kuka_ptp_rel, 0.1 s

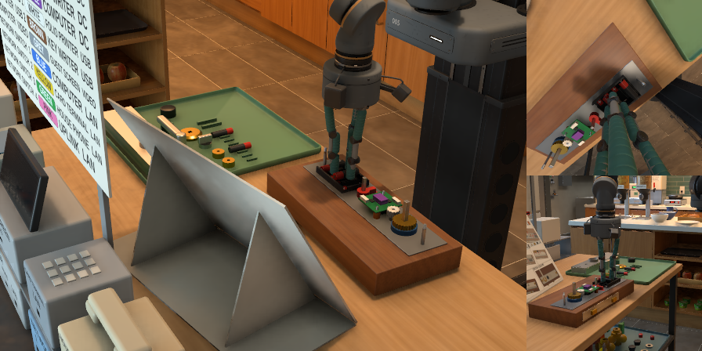R joints -42 17 38 120 -7 25 22, 474 242 896, 1 0 -100, -4 -100 0, 22. Torso joints 814. Camera 1228 1229 1567, -44 -75 -49, -86 50 1

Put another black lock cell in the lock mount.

PTP_REL {A1 -0.06, A2 0.08, A3 -0.05, A4 0.08, A5 0.02, A6 -0.07, A7 0.26}
GRIP(11.8)
